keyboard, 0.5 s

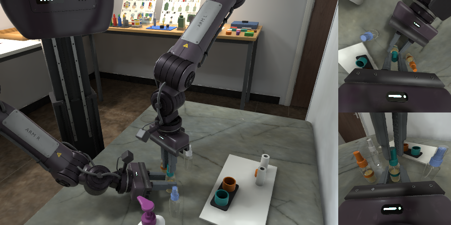R -4 538 572, 93 26 26, 27 0 -96, 27. L -7 479 570, 0 100 0, -65 0 76, 16. Base. Camera 573, -1 47 88, 100 1 0

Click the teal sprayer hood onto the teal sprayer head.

R> x9 L> r8 x10
